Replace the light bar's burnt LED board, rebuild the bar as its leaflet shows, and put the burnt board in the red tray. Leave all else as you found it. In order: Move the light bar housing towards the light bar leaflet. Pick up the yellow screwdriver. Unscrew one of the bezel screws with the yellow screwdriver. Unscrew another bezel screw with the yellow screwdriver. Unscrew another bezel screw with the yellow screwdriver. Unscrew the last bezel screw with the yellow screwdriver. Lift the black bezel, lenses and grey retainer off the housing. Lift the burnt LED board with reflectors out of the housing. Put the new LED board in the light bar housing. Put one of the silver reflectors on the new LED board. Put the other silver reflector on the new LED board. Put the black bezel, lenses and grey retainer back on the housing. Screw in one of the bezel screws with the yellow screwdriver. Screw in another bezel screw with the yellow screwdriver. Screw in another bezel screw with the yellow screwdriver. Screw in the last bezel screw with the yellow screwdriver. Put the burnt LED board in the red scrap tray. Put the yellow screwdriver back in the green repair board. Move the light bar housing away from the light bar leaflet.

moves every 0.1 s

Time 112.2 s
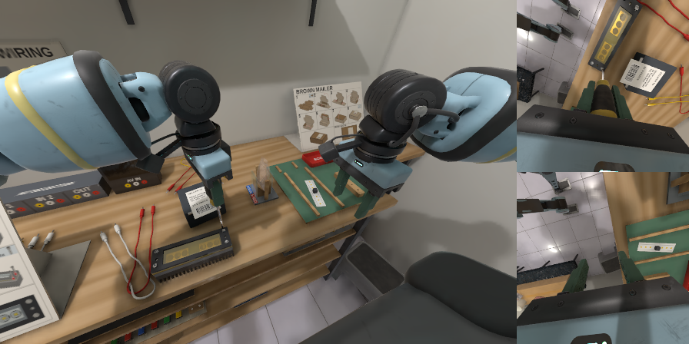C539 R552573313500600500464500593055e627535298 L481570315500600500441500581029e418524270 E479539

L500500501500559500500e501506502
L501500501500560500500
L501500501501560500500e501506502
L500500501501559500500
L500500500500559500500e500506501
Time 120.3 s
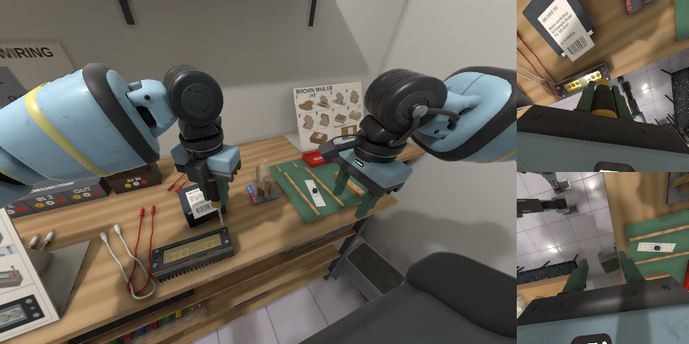C539 R552573313500600500464500593055e626535298 L482571315500600500596500472029e419530272 E479539

L499503500499480500500
L499503500499459500500e498495498
L499503500499448500500
L499502500500443500500
L499502500500440500500e498494498
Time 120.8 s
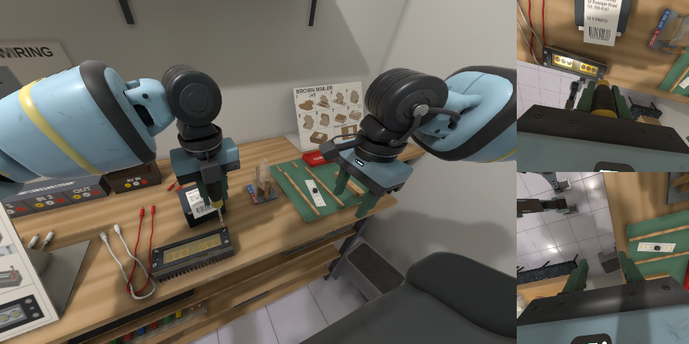C539 R552572313500600500464500593055e626535298 L481571315500600500586500551029e418528271 E479539

L499502500499440500500
L499502500499440500500e499493499
L499502499499440500500
L499502499500440500500e499491497
L499502499500440501500
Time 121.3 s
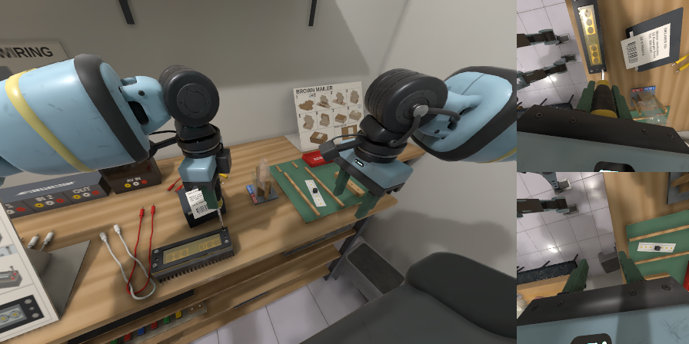C539 R552572313500600500464500593055e627534298 L481571314501600500492500600029e417524270 E479539

L500502499499440501500
L500502499499440501500e502490498
L500502499499440500500
L500502499500440500500e502488497
L500502499499441500500
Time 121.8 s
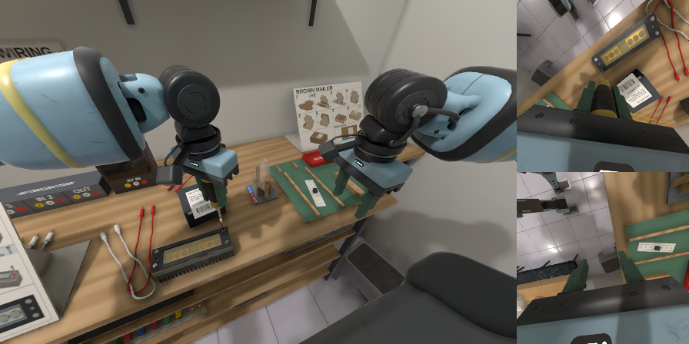C539 R552572313500600500464500593055e627535298 L481571314501600501407501536029e418519269 E479539

L501501500499440500500e503489497
L501501500499441501500
L501501500499441501500e506487497
L501501500500441500500
L500501500500440500500e505488497
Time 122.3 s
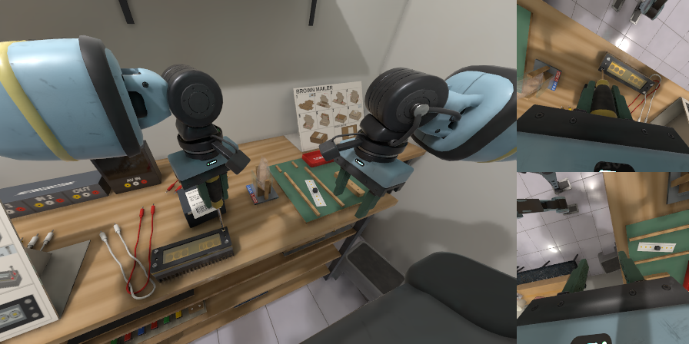C539 R552572313500600500464500593055e626535298 L482571314500600501427501432029e420513267 E479539

L500501500499441500500e507485496
L500501501499444500500
L501501500499460501500
L501500500500481501500
L500496499500507500500
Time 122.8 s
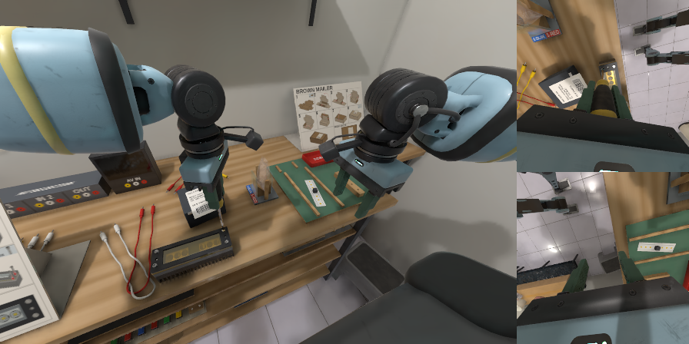C539 R552572313500600500464500593055e626535298 L482571314500600501487500401029e422508265 E479539

L499492499500529500500
L499494499500545500500e496507502
L499498499500555500500e496509503
L499500500500559500500
L499500500500559500500
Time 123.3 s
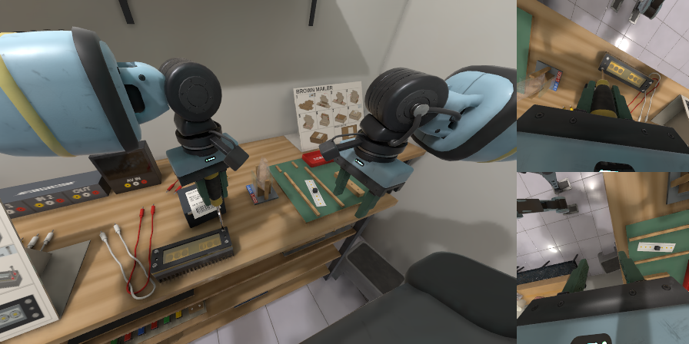C539 R552572313500600500464500593055e626535298 L481569314500600500413500452029e420512267 E479539

L499500500500558501500e498511504
L499500500501559500500
L499500501501560500500e498509503
L498500501500559500500
L500500501500559500500
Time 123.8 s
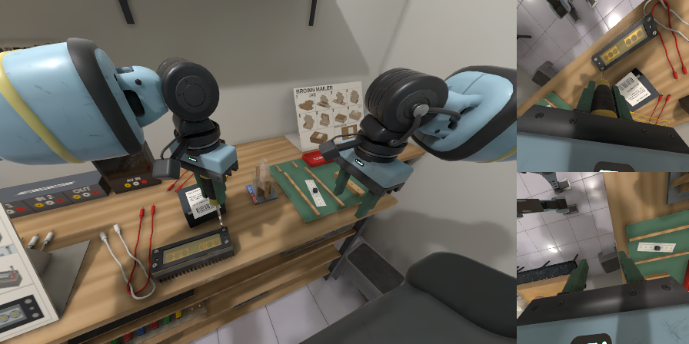C539 R552572313500600500464500593055e627535298 L481569314501600500412500547029e418519268 E479539

L500501501500559500500e500509503
L500500501501560501500
L500500501501559501500
L500500501500559500500e501508503
L500500501500559500500
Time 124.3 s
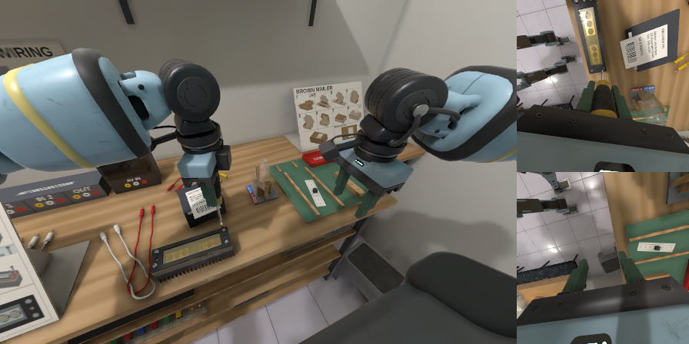C539 R552572313500600500464500593055e627535298 L481570315500600500514500599029e418524270 E479539

L501500501500559500500
L501501500500560500500e501507503
L501500500500559500500
L500499500501559500500e500504501
L501500500501560500500
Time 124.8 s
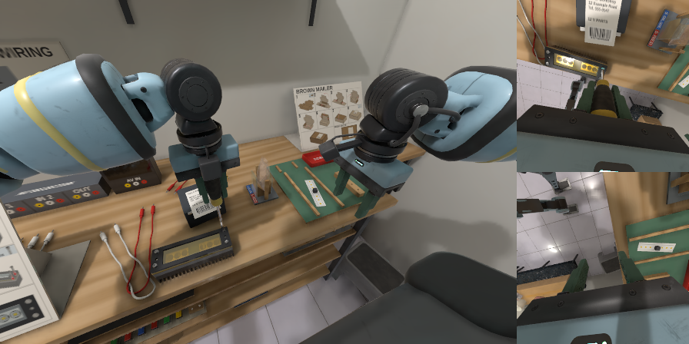C539 R552572313500600500464500593055e627535298 L481569315500600500595500531029e419528271 E479539

L501500500500557500500
L501501500500544500500e502504502
L501502500500529500500
L500505499500515500500
L500506500
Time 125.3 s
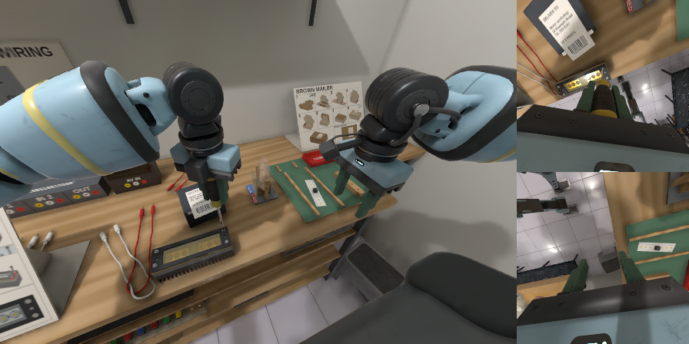C539 R552572313500600500464500593055e626535298 L482571315500600500596500472029e419530272 E479539

L500504500
L500503500499500500500
hold
hold
L499502500499475500500
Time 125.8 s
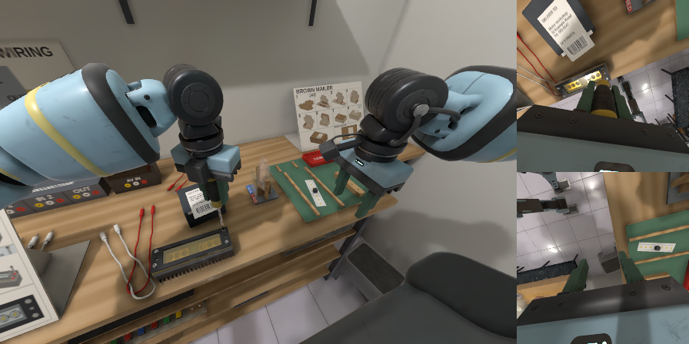C539 R552572313500600500464500593055e627535298 L482571315500600500597500475029e419531272 E479539

L499502500499450500500e498495498
L498502500499440500500
L499502500499440500500
L499502499499439501500e499493498
L499502499500439501500
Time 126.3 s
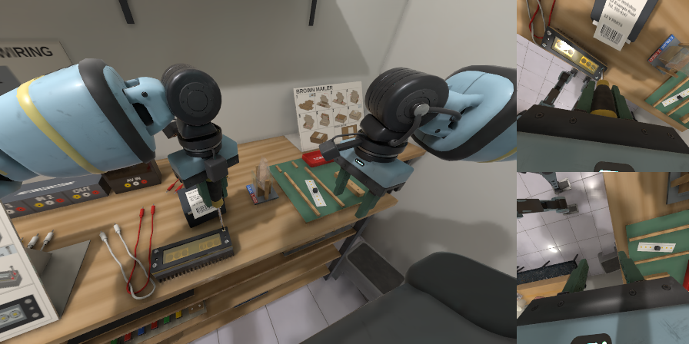C539 R552572313500600500464500593055e627535298 L481571315500600500566500575029e418528271 E479539

L498502499500440500500
L498502500499440500500e499494499
L499502499499439500500
L499502499499439501500e500490497
L500502499499440501500
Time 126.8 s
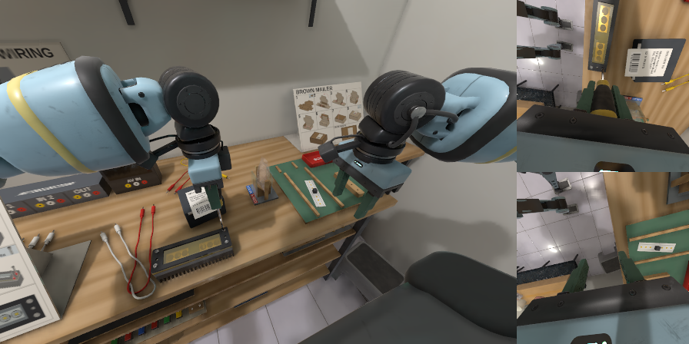C539 R552573313500600500464500593055e626535298 L481572315501600500461500592029e417525270 E479539

L500502499499440501500e502491498
L500502499499441501500
L500502499500441501500e501490497
L500502499500440501500
L500502499499440500500e503488497
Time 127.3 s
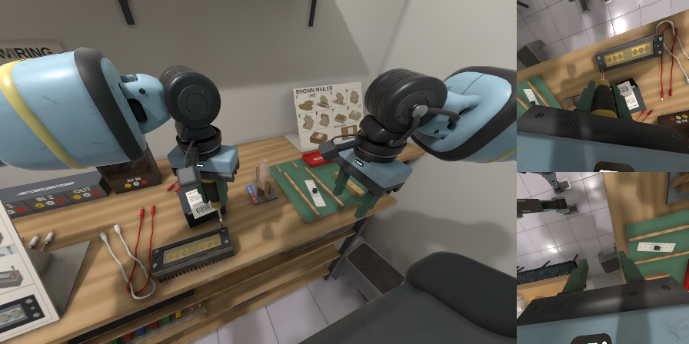C539 R552573313500600500464500593055e626535298 L481571314501600501400501506029e418519269 E479539

L500502500499440500500
L501502500499440501500
L501502500499440501500e506487497
L501502500499441500500
L501502500499440500500e506486496
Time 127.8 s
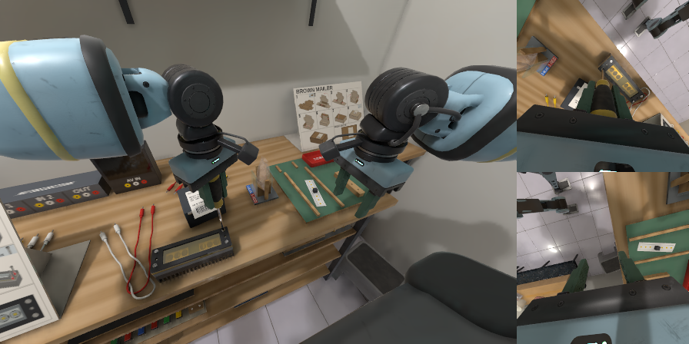C539 R552572313500600500464500593055e626535298 L482571314500600501451501413029e420513267 E479539

L501501501499444500500
L500501500499465500500
hold
L500501499500498500500
hold
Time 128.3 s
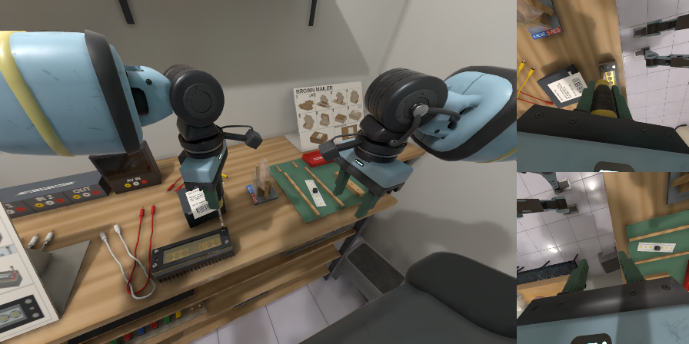C539 R552572313500600500464500593055e627535298 L482571314500600501492501400029e421509266 E479539

hold
L500497500499505500500
L500492499499512500500
L499489499500531500500
L499489499501548500500e497504501
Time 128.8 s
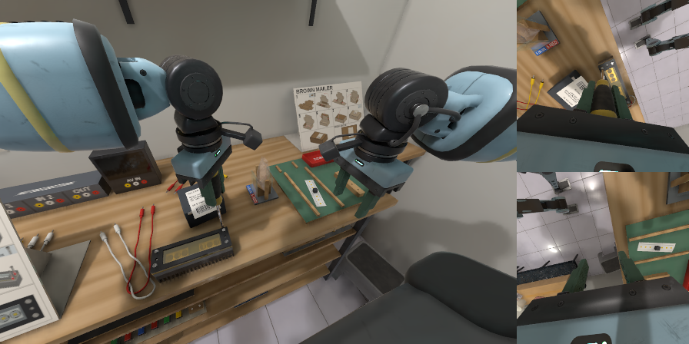C539 R552572313500600500464500593055e626535298 L482568314500600500460500408029e421510266 E479539

L500492498501553500500e497506502
L501495496500550501500e497507502
L501498494500548501500e496508502
L502499491500548500500e495507501
L503500490500547500500e496506501
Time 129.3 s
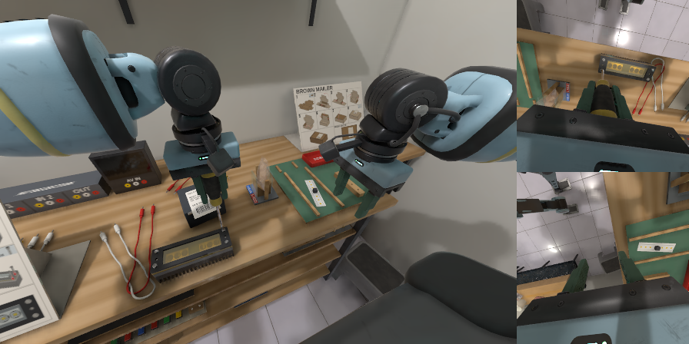C539 R552572313500600500464500593055e627535298 L482566311500600501403500478029e418514267 E479539

L504502490500547500500
L504503491500547500500
L503504491500548500500
L502504493500548500500e497509502
L502505496500544500500e499507502
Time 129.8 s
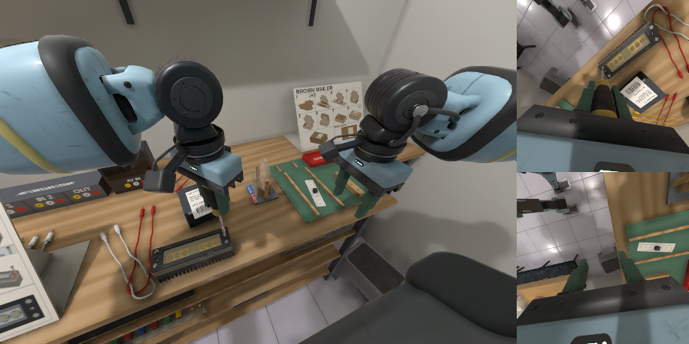C539 R552573313500600500464500593055e627535298 L484568306500600500421500562029e416519268 E479539

L501503498500527500500
L500501499500510500500
hold
hold
hold
L501503502
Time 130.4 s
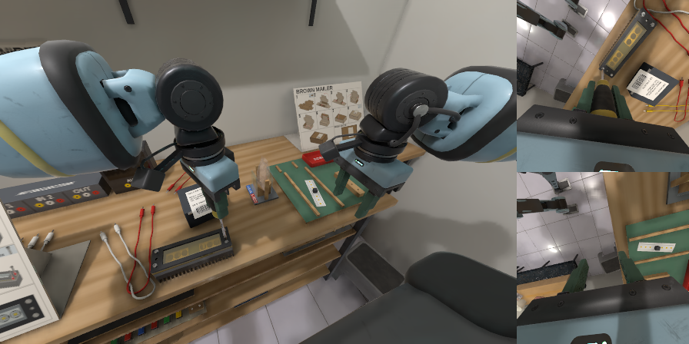C539 R552572313500600500464500593055e627535298 L484569306500600500432500574029e416521268 E479539

L501506503
L500509502
L500510500
L500507499
hold
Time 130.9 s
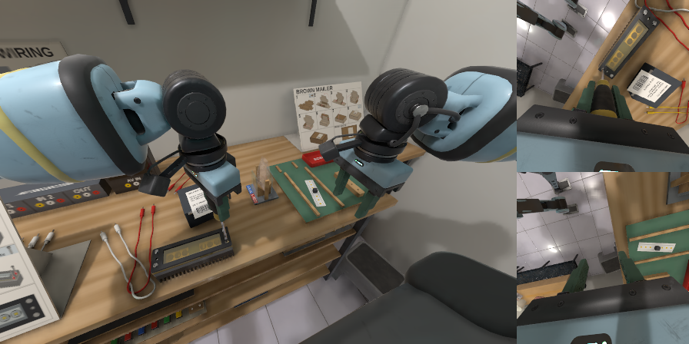C539 R552572313500600500464500593055e627535298 L484572307500600500432500573029e416522269 E479539

L500505501
hold
L500505501500496500500
L500505500500476500500
L501505499500453500500e500491497
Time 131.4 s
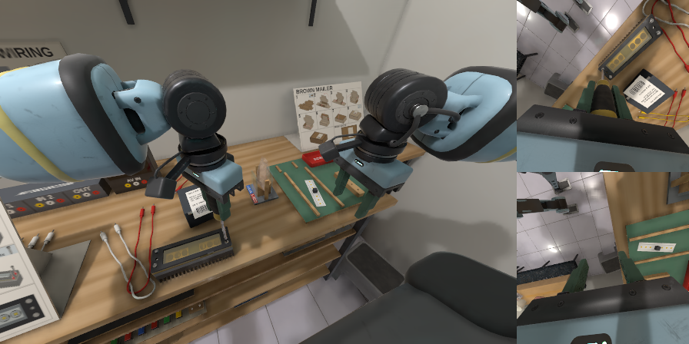C539 R552572313500600500464500593055e626535298 L484572307500600500416500555029e416522269 E479539

L501504499500443500500
L501504499500441500500
L502504500500440500500e502490497
L502504500500440499500e503489497
L502503500500441499500e504488497
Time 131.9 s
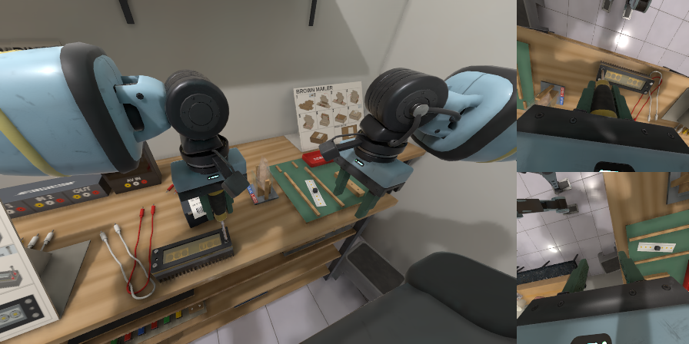C539 R552572313500600500464500593055e627535298 L485572306500600501414500450029e418515267 E479539

L502503500500441499500
L502503500500441499500e506487497
L503503501499444499500
L502503501499465499500
L502503500500487499500
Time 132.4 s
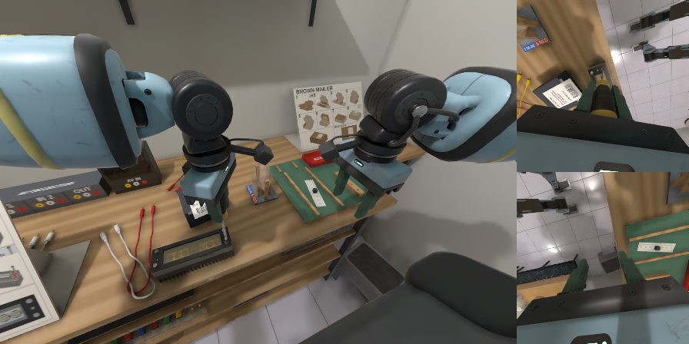C539 R552573313500600500464500593055e626535298 L485572307499600500481500402029e420509266 E479539

hold
hold
L500502501500506499500
L499500501500511499500
L499496501500518499500
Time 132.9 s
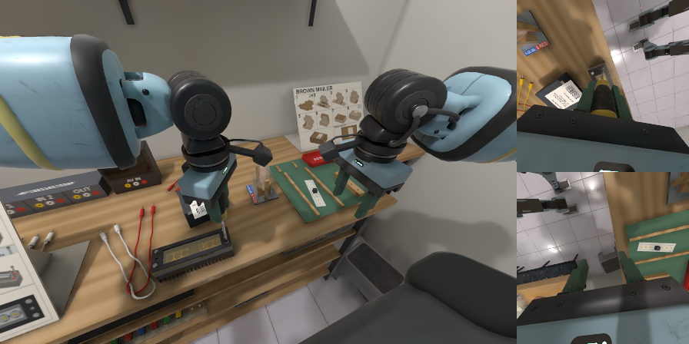C539 R552573313500600500464500593055e626535298 L485572307499600500472500404029e420510265 E479539

L499493500500525499500e497501499
L499494500500539500500e498504501
L499497499501552500500e495511503
L499500500501558500500
L498501500500559500500e496513504
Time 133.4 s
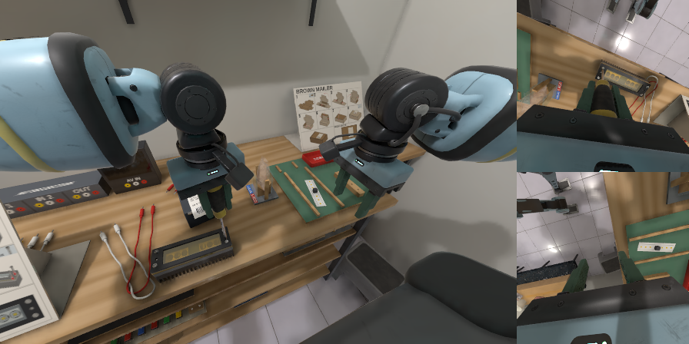C539 R552572313500600500464500593055e627535298 L484570306500600501409501459029e417514266 E479539

L499501500500559501500
L499500501500560501500
L499501501500560500500e498511503
L499500501500559500500
L499500501500559500500
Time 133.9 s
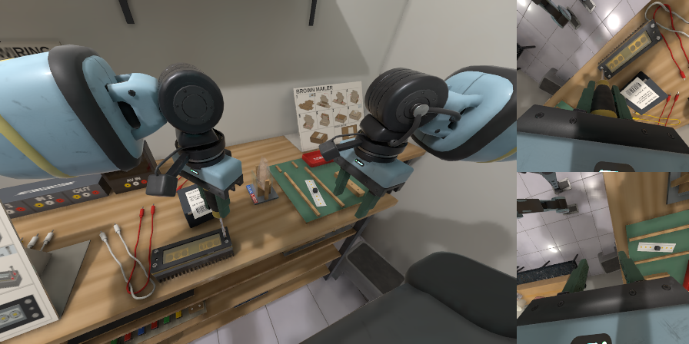C539 R552572313500600500464500593055e627535298 L484570307500600500423500564029e416520268 E479539

L500500501500559500500e501511504
L500500501501559500500
L500500502501559500500e500507502
L500500501500559500500
L501500501500559500500
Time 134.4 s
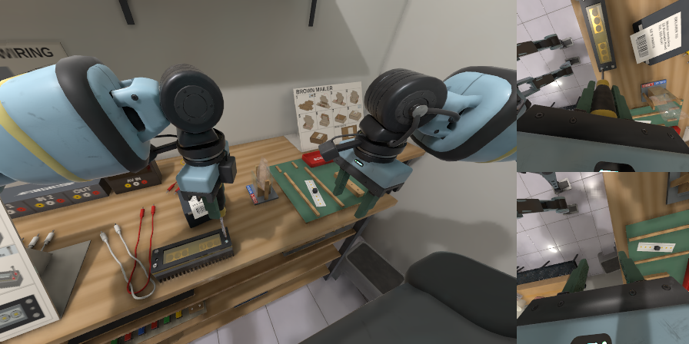C539 R552573313500600500464500593055e627535298 L484570308500600499523500597029e416526270 E479539

L501501501500560500500e502509503
L501501501501560500500
L502500500501559500500
L502499500500560500500e503504502
L501500500500560500500
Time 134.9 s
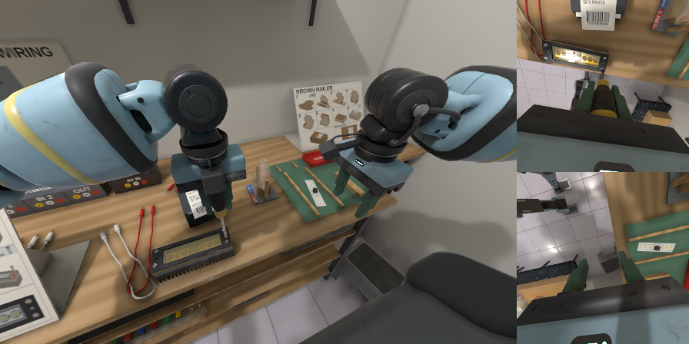C539 R552572313500600500464500593055e627535298 L485570308500600499598500521029e418531272 E479539

L501500500501557500500e501503501
L501501499501544500500e500494499
L501502499500529500500e499492498
L500504500500514500500
L500506500
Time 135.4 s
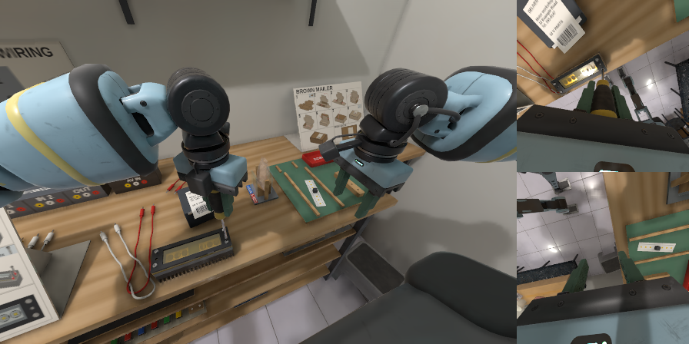C539 R552572313500600500464500593055e626535298 L485571308499600500593500463029e418530272 E479539

L500505500500501500500
L500504501
hold
hold
L500503501501479500500
L499503501501459500500e498494498
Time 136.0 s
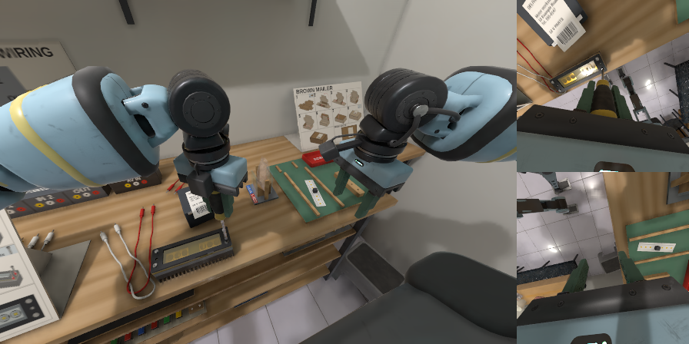C539 R552572313500600500464500593055e627535298 L485572307499600499596501474029e418530272 E479539

L499503502501448499500
L499503502500442500500
L499502502500440500500e498493498
L499502501501439500500
L499502500501439500500e497490496
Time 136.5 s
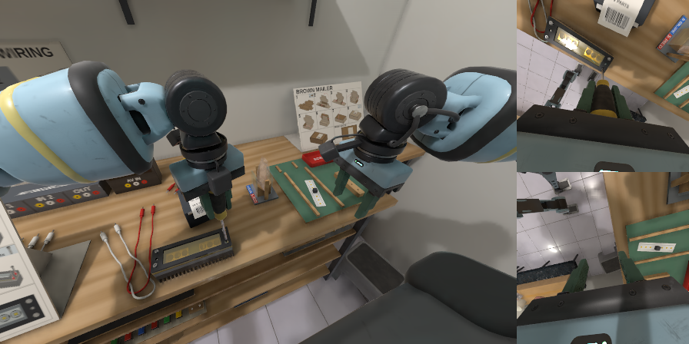C539 R552573313500600500464500593055e626535298 L484572308500600498571501570029e417526270 E479539

L499502500501440500500
L499502500501440500500
L500502501501439500500e500490497
L500502501500439500500
L500502500500439500500e500488496
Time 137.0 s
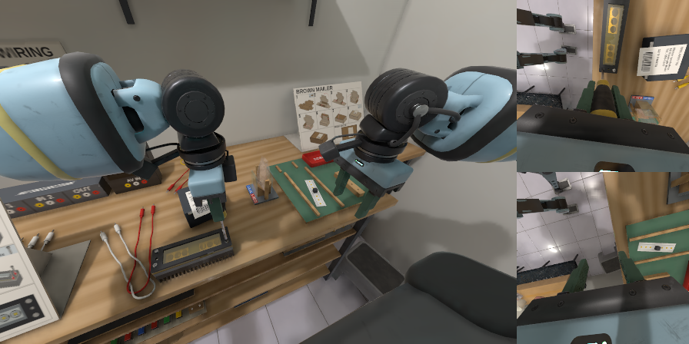C539 R552572313500600500464500593055e627535298 L484572307501600499468501595029e416521269 E479539

L500502500501440501500
L501502500501440501500e502487496
L501502500501440500500
L501502501501440500500e503485495
L501502501500439500500
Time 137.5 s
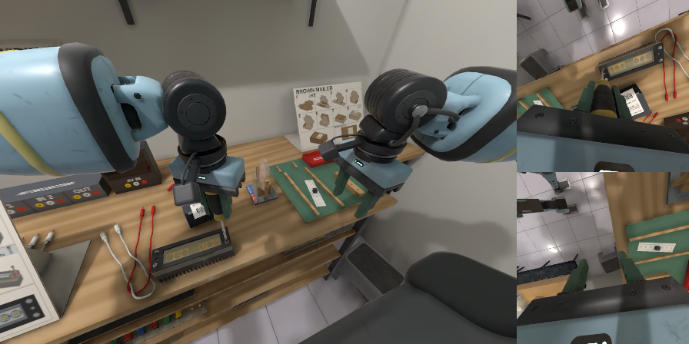C539 R552573313500600500464500593055e627535298 L484572306500600500401500514029e418514267 E479539

L501502501500439500500e506484495
L501502501500440500500
L502502501501440500500
L502502501501439500500e509484495
L502502502500442500500
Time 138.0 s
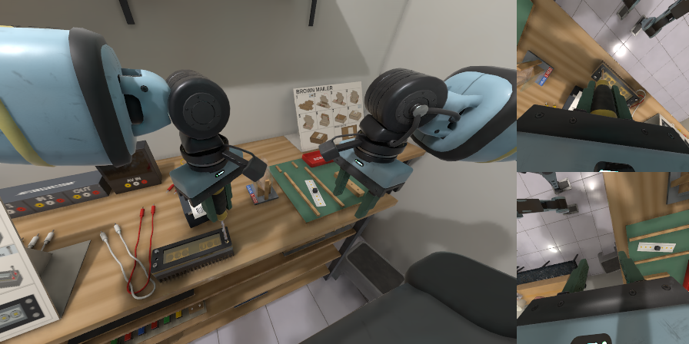C539 R552572313500600500464500593055e627535298 L485572306500600500445500417029e421506264 E479539

L501502502500459500500
L501501501501481500500
L500497500501507499500
L500493500501528499500e497503501
L500493500501544500500e495507502
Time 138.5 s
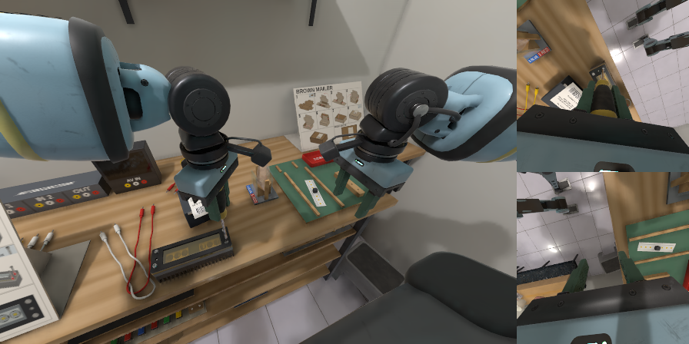C539 R552572313500600500464500593055e627535298 L485570307500600500459500409029e422504263 E479539

L499497499500554500500e494511504
L499500500500558500500
L498500500500559500500
L498501500500559501500e494515505
L499500500500559500500
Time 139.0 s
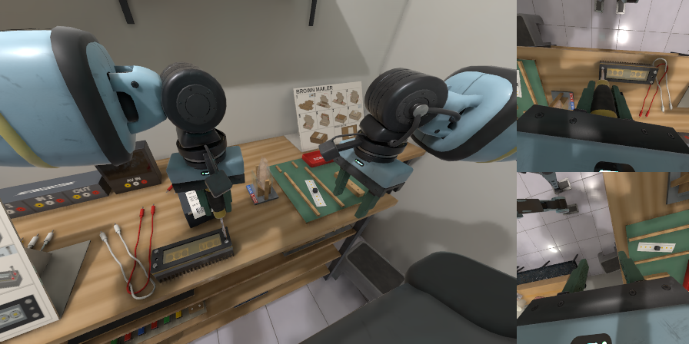C539 R552572313500600500464500593055e627535298 L484570307500600500400500491029e418512266 E479539

L499500500500559500500e496513504
L499501501501559500500
L499500501501559500500e498512504
L499500501500560500500
L500500502500559501500e500512504
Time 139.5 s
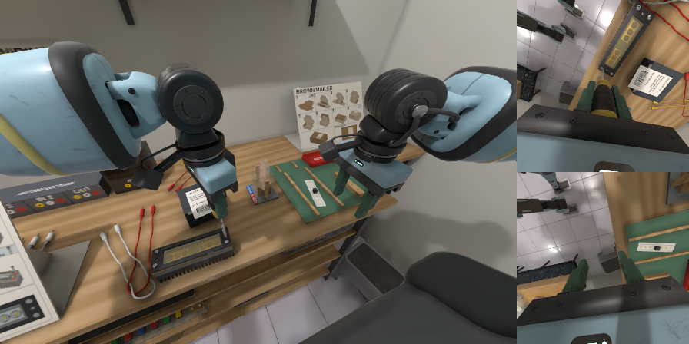C539 R552573313500600500464500593055e627535298 L484570307501600500449500586029e416519268 E479539

L500501501500559501500e501511504
L501500501501559500500e501508503
L501500501500560500500
L501500501500560500500e501509503
L501500501500559500500
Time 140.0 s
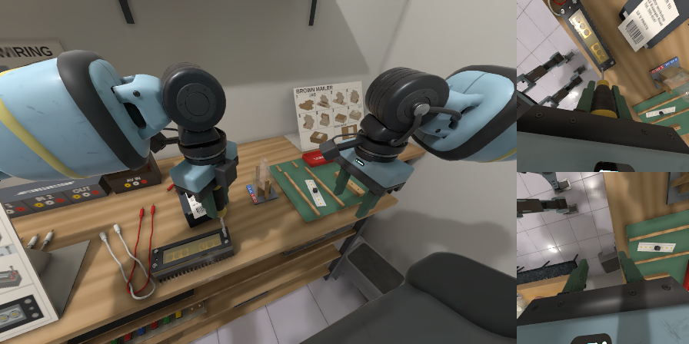C539 R552572313500600500464500593055e627535298 L484570308500600499554501584029e417524270 E479539

L501500500501559500500e500507502
L501501500500560500500
L501500500500560500500
L501501500500557500500e501507502
L501501500500544500500
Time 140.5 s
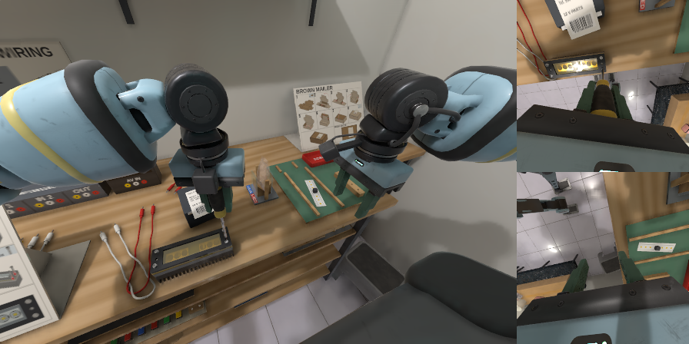C539 R552572313500600500464500593055e627535298 L485570308500600500600500499029e418529271 E479539

L501502499500529500500
L501504499500515500500
L500506500
hold
L500504501
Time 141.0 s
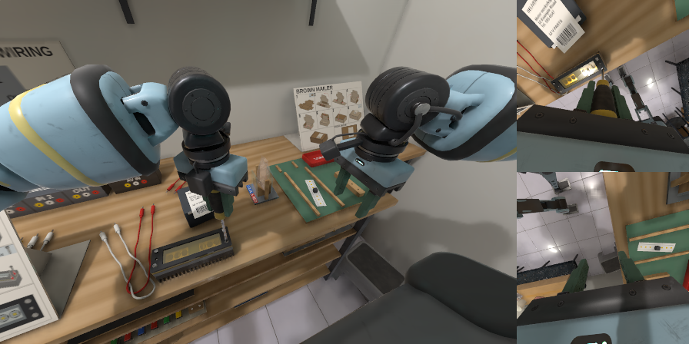C539 R552572313500600500464500593055e626535298 L485571307499600499593500463029e418530272 E479539

hold
hold
L499504501501480499500e498498499
L499504501501459500500e498494498
L499503501500448500500e498494498
L499503502500443500500
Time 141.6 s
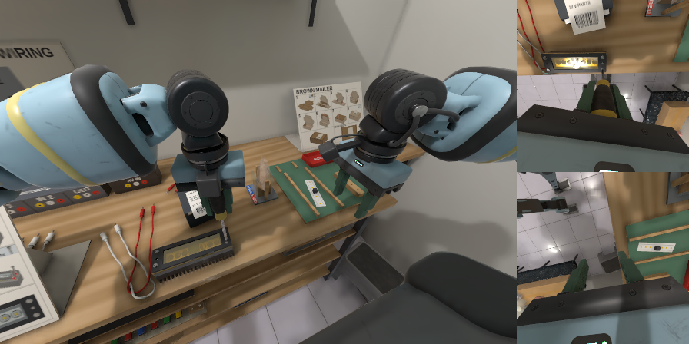C539 R552573313500600500464500593055e627535298 L484572308500600499598500522029e418529271 E479539

L499503501500440500500
L499502501501439500500e496493497
L499502500501440500500
L499502500501440500500e497490496
L499502500501440500500
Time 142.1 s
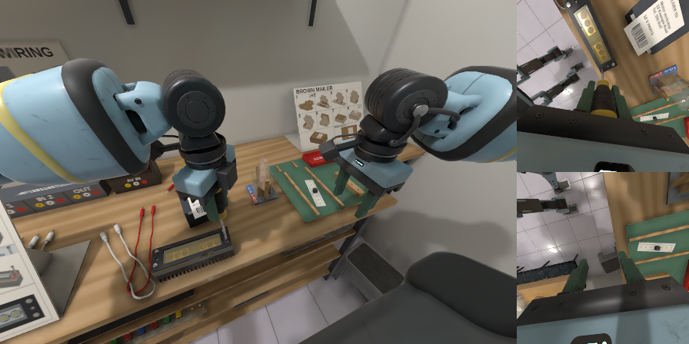C539 R552572313500600500464500593055e626535298 L484572307500600499524501597029e416525270 E479539

L499502501500439500500e499491497
L500502501500439500500
L500502500501439500500e499489496
L500502500501440501500
L500502500501439500500e501487496
